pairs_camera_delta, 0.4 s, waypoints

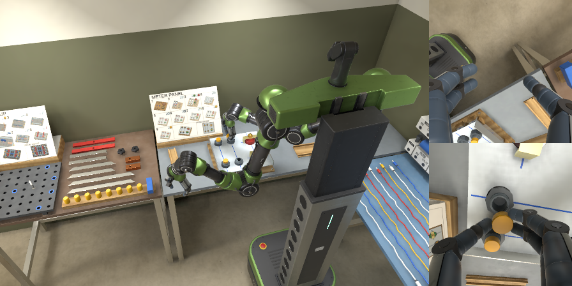R 86 -49 1966, 2 73 68, 47 59 -65, 21, tips 0 -18 144, 12 19 146, -12 20 146. L -173 223 1562, 2 74 68, -89 -30 35, 64, tips 0 41 145, 12 -40 146, -12 -40 146. Base. Camera 1423, -2 -73 -68

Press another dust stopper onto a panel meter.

R: position x=-1 y=+2 z=+0 rotation rx=+0.0 ry=-0.2 rz=+0.1 grip=-15 thumb thumb_x=+0 thumb_y=+13 thumb_z=-5 index index_x=+0 index_y=-11 index_z=-4 middle middle_x=+0 middle_y=-15 middle_z=-5 | L: position x=+0 y=+0 z=+0 grip=+1 thumb thumb_x=+0 thumb_y=+0 thumb_z=+0 index index_x=+0 index_y=+0 index_z=+0 middle middle_x=+0 middle_y=+0 middle_z=+0 | base forward=+0 left=+0 turn_left=+0.0
